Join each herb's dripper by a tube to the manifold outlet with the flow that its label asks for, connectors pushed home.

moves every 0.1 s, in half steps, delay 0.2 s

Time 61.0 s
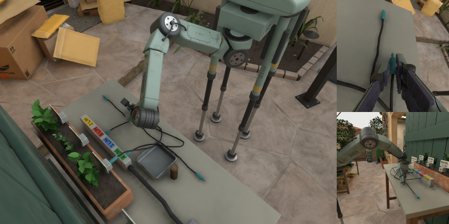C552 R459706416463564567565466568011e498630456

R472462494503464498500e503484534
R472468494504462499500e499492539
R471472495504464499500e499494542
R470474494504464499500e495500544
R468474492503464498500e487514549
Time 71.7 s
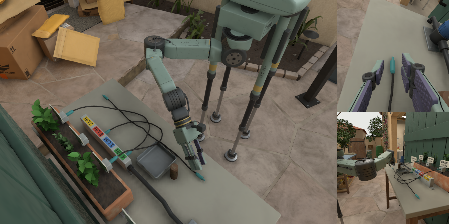C552 R528701348537564433435466432030e485671477

R498526489
R496520493
R498514497
R499508498
hold
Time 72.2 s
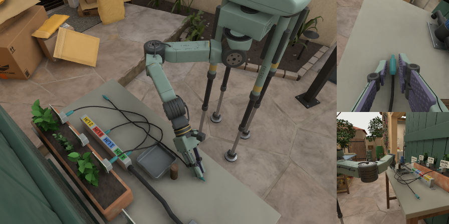C552 R528708345537564433435466432021e485675474

hold
R500502500500500500479
hold
hold
hold
hold
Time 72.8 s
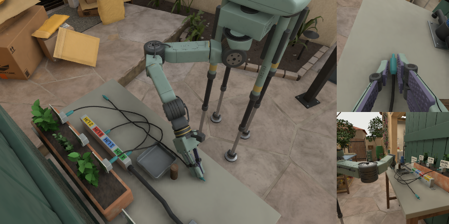C552 R528709345537564433435466432013e485675474

hold
hold
R500502500500500500500
hold
hold
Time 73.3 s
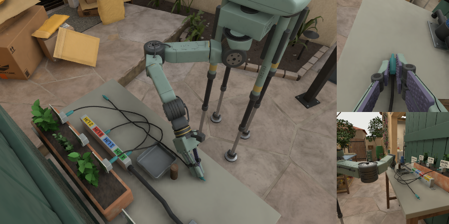C552 R528709345537564432435466432011e485675474

R499482503
R496462505500502500500
R489442509500510500500
R483428514502518499500
R477424520502528496500
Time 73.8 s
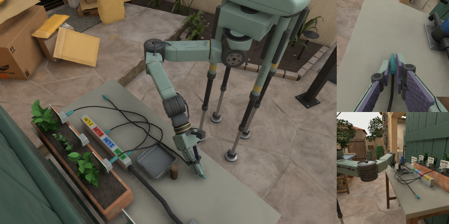C552 R527704346535564432434466433011e485673475

R473430525502534496500
R467434529501536497500
R461440535502536496500
R456448539502536496500
R451454542502536496500
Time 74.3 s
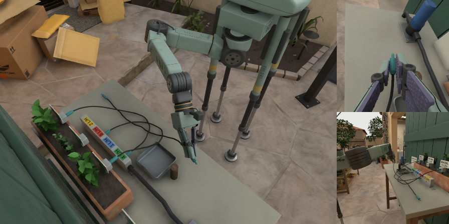C552 R519684353516565425416469455011e487655484

R447462547502536496500
R441470549501536497500e521476551
R438480548501536497500e513500544
R437488549499538496500e516498542
R434498548499538496500e515498538
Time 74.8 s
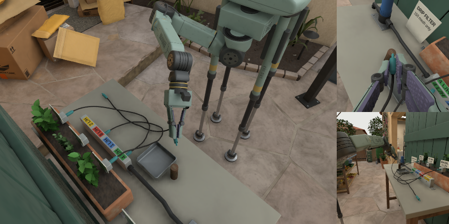C552 R505673365492565425405472486011e494642498

R434504546501536497500e505516530
R432514542499536496500e504516524
R433524540499538496500e507504522
R435530536501538497500
R436536530501536497500
